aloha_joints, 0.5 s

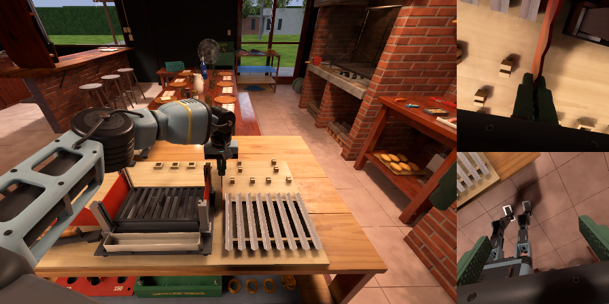R joints -12 137 43 113 -46 83 -133, 351 -253 333, 0 0 -100, 0 -100 0, 110. L joints 104 19 -111 53 -74 78 50, 606 202 75, 0 0 -100, -32 95 0, 3. Torso joints 511. Base. Head 17 34. Camera 106 26 524, 79 24 -57, 29 -96 0
[1.818, 0.337, -1.936, 0.932, -1.298, 1.355, 0.875, 0.03, -0.210, 2.395, 0.747, 1.973, -0.798, 1.454, -2.324, 1.00, 0.511, 0.000, 0.000, 0.000, 0.294, 0.600]

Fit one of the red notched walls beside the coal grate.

[1.957, 0.335, -1.924, 0.922, -1.228, 1.487, 0.860, 0.00, -0.217, 2.397, 0.745, 1.972, -0.799, 1.450, -2.325, 1.00, 0.512, 0.000, 0.000, 0.000, 0.294, 0.601]
